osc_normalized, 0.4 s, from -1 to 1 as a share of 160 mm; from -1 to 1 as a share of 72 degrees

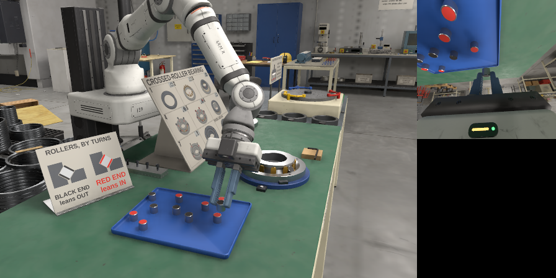R 710 -354 76, 12 -65 -75, 98 18 1, 17. Base. Camera 1012 -834 389, -54 78 -31, 83 56 -1

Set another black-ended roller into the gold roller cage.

[-0.043, 0.579, 0.023, 0.213, 0.038, 0.001, 0.76, 0.000, 0.000, 0.000]
